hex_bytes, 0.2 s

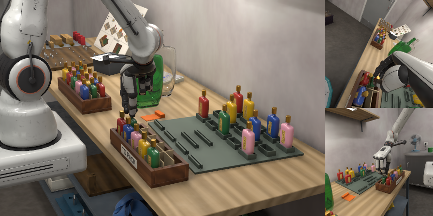R -97 612 1626, 0 100 0, -23 0 97, 5, tips 22 53 177, 34 80 178, 9 80 178, -15 61 79, -31 59 72. Base. Camera 742, 0 35 94, 100 0 0

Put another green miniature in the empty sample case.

7FF7FD80F800800800F3B7FF7AA81480783380D80883980E800800800800800800800800800
